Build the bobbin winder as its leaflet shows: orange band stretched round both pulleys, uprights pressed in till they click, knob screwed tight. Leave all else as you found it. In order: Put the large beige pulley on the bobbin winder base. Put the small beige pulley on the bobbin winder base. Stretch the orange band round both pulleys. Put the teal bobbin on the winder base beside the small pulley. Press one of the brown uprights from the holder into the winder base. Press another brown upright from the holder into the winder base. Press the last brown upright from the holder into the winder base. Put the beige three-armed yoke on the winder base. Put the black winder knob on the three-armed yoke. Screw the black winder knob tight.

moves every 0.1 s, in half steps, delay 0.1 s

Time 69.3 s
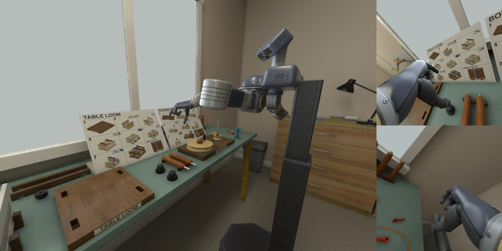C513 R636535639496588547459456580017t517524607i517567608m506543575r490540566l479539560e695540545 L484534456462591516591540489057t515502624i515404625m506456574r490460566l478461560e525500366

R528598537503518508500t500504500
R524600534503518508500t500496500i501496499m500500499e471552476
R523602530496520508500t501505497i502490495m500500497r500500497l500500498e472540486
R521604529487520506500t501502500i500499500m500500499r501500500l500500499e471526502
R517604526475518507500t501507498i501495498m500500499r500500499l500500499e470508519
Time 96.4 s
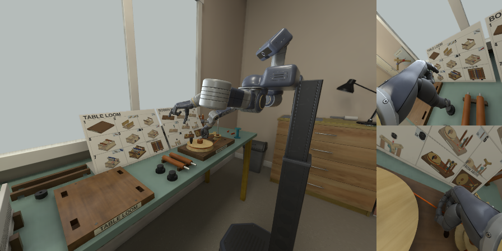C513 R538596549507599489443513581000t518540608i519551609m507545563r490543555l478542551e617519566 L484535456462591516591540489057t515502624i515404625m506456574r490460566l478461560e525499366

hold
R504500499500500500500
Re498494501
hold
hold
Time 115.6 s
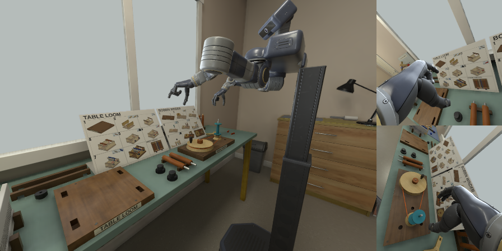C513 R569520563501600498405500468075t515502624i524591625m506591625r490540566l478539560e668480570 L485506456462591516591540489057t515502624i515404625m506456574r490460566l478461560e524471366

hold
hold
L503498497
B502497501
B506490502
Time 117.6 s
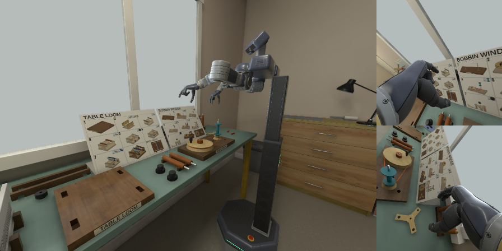C513 R572520635501600497408500461075t515502624i524591625m506591625r490540566l478539560e671480646 L495506522461591512591540495057t515502624i515404625m506456574r490460566l478461560e541472432

hold
L499500490
hold
hold
hold
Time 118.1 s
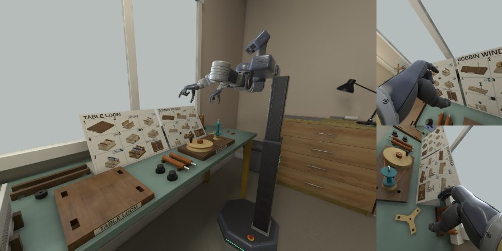C513 R572519633501600498408500461075t515502624i524591625m506591625r490540566l478539560e671480647 L495507520461591513592540495057t515502624i515404625m506456574r490460566l478461560e541472434

hold
hold
hold
hold
R484496503505508507500t500505500i500495500m500496500
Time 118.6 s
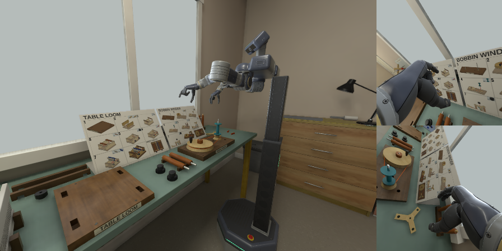C513 R572520634501600498408500461075t515502624i524591625m506591625r490540566l478539560e671480647 L495506522461591513591540495057t515502624i515404625m506456574r490460566l478461560e541472434

R463498517509516514500t500513500i500487500m500488500
R442506528514526523500t500513500i500487500m500488500
R426512536519534531500t500512500i500487500m500488500e482500502
R418520539519536538500t500501500i500499500m500499500
R418528537516536539500t500505500i500498500m500497499r500500498l501500499e470514504
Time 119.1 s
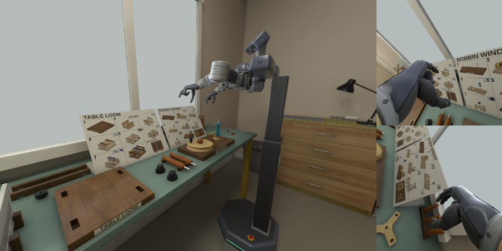C513 R559521640485599509403488479048t515515624i523577625m506578625r490540566l478539560e668481648 L495507522461591513592540495057t515502624i515404625m506456574r490460566l478461560e541472434

R417536535506536530500t500503500i500498500m500496500r500500499l501500500e449532505
R415546536493538515500r500500501e423546503
R414560538481538494500i500499500m500499500r500500501
R420568538473538478500t501507499i500497500m500498499r500500499l500500499
R433572532472538474500t500501500i500499500m500499500r500500499l499500500
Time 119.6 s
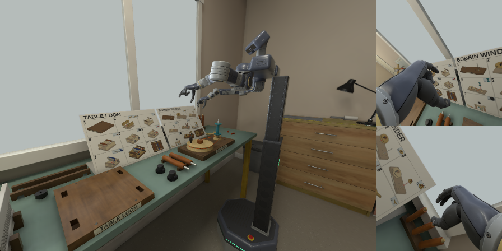C513 R533535653478596515405475517040t515519624i523574625m506574625r490540566l479539559e651489649 L495506521461591513591540495057t515502624i515404625m506456574r490460566l478461560e541472434

R449572524476536472500t500505500i500497500m500496500r500500499l500500499
R469558515483528476500t500498500i500501500m500501500r500500501l500500501e417502474
R486538507490518484500t500498500m500501500
R497518503495508493500
hold
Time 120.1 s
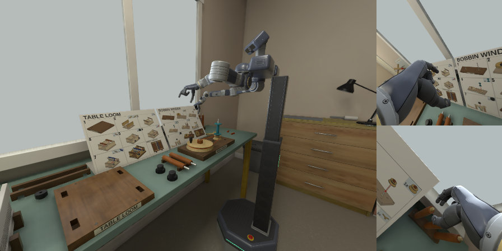C513 R522550657500600500410500543037t515521624i523573625m506573625r490540566l479539560e626491643 L495507521461591513592540495057t515502624i515404625m506456574r490460566l478461560e541472434

R504500501
hold
hold
hold
R503498501
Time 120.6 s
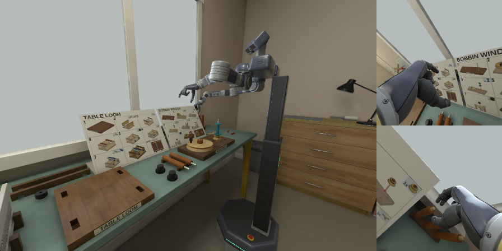C513 R522551657500600500410500543038t515521624i523573625m506573625r490540566l479539560e625491643 L495507521461591513592540495057t515502624i515404625m506456574r490460566l478461560e541472434

hold
hold
R504498501
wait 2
R494514500500502500500
R488530502
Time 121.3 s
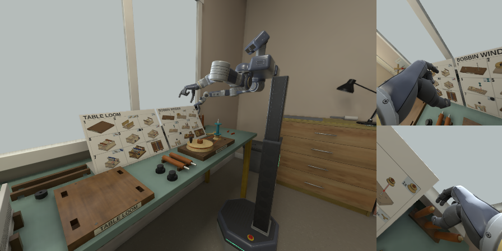C513 R523551658500600500410500543038t515521624i523573625m506573625r490540566l479539560e625491643 L495507521461591513592540495057t515502624i515404625m506456574r490460566l478461560e541472434

R492538501
R498536501
R502528499
R504520499t500503500i500496500m500496500
R504512499t500504500
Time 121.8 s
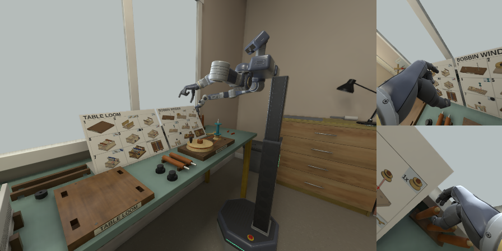C513 R520560658500600500410500544038t515520624i523573625m506573625r490540566l479539560e622496640 L495507521461591513592540495057t515502624i515404625m506456574r490460566l478461560e541472434

R502506499t500504500i500496500m500495500
Rt500504500i500496500m500496500
Ri500496500m500496500
Rt500503500i500496500m500496500
Rt500503500i500496500m500496500
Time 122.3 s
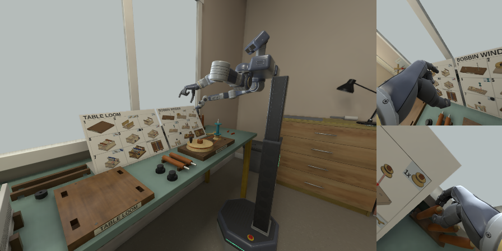C513 R520562658500600500410500544026t515526624i523567625m506567625r490540566l479539560e622498640 L495507521461591513592540495057t515502624i515404625m506456574r490460566l478461560e541472434

Rt500503500i500496500m500496500
Rt500499500i500495500m500495500
Rt500504499i500499499m500499499
Rt501512497i499496499m500496498r500500498l500500498
Rt502521494i499494498m500494497r500500497l501500497
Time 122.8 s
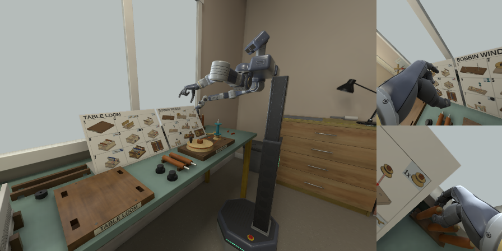C513 R520562658500600500410500544022t515525624i524563625m506562625r490540566l479539560e622498640 L495507521461591513592540495057t515502624i515404625m506456574r490460566l478461560e541472434

Rt502520494i499492497m500492496
Ri499490497m499490496r500500497l501501497
Rr500500497
Rl501500498
R504498499t501519494r500500497l500500498
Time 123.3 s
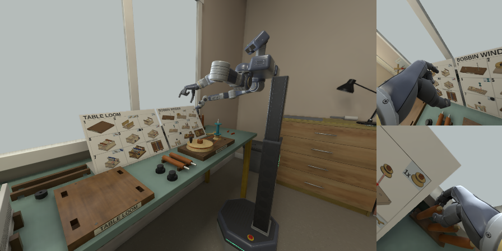C513 R520562658500600500410500544019t516529624i524563625m506562625r490540562l479540556e622498640 L495507521461591513592540495057t515502624i515404625m506456574r490460566l478461560e541472434

R504490499
R504474501m500492497r500501497l500500498e495484504
R504462501e496478506
R504458499r500501498l500501498e498478505
R515456501
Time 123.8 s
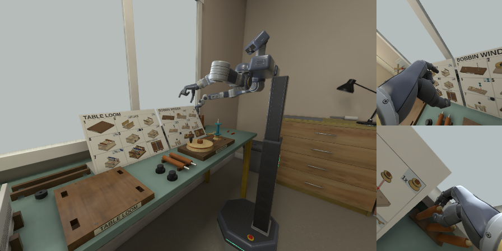C513 R520558658500600500410500544019t515529624i524563625m505562625r490540558l479540553e622495641 L495507521461591513592540495057t515502624i515404625m506456574r490460566l478461560e541472434

R532456508
R555450513i498490497r499501499l500501499
R579438513
R593430506e588464527
R597424492r500502499e588456521
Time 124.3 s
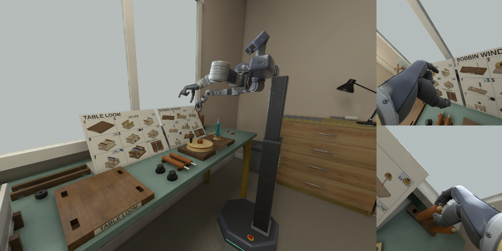C513 R531544660500600501410500544019t515529624i524563625m505562625r490542556l478541551e634489646 L495507521461591513592540495057t515502624i515404625m506456574r490460566l478461560e541472434

R591422471499500498500
R580424451
R567432430e555458500
R555438413
R541446399
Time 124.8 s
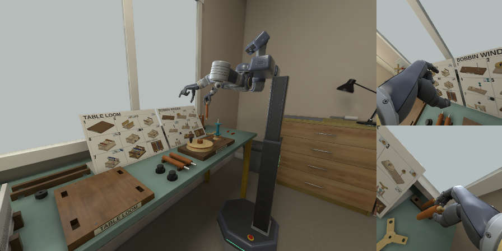C513 R553525653500600501410499544019t515529624i524563625m505562625r490543556l478542551e657477649 L495506521461591513591540495057t515502624i515404625m506456574r490460566l478461560e541472434

R530454390
R519464383e473458496
R509472380e451472498
R502478379e425498498
R498484378e413492494
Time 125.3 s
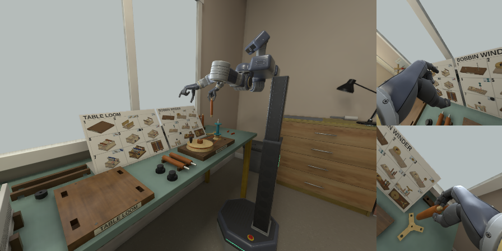C513 R562512621500600501410500544019t515529624i524563625m505562625r490543556l478542551e654468648 L495506521461591513592540495057t515502624i515404625m506456574r490460566l478461560e541471434

R496492379e402474481
R494496379e394468469
R492502378e386472459
R492508378e384478447
R492516380e386486434
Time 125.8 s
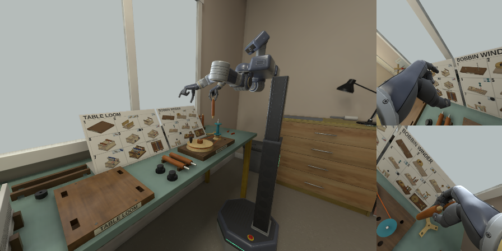C513 R560510591500600501410500544019t515529624i524563625m505562625r490543556l478542551e626462642 L495507521461591513592540495057t515502624i515404625m506456574r490460566l478461560e541471434

R491522382e390494421
R493536388e399506416
R502554396e412518416
R507576423e434534432
R506598462e460552465
